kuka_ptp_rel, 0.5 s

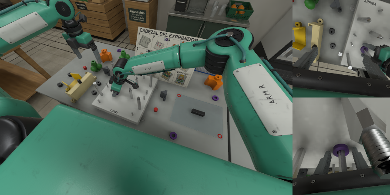R joints 98 -19 -112 82 -77 44 -4, 413 322 880, -7 39 -92, -99 -17 0, 50. L joints 107 81 -93 116 99 -101 36, 458 450 1054, -1 0 -100, 0 -100 0, 110. Torso joints 609. Base. Camera 121 26 1387, 51 17 -84, 32 -95 0

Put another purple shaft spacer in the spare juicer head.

R: PTP_REL {A1 1.87, A2 0.84, A3 1.91, A4 1.10, A5 1.09, A6 1.52, A7 0.08}
R: GRIP(50.1)
L: PTP_REL {A1 0.02, A2 0.02, A3 0.01, A4 0.09, A5 0.00, A6 -0.01, A7 0.08}
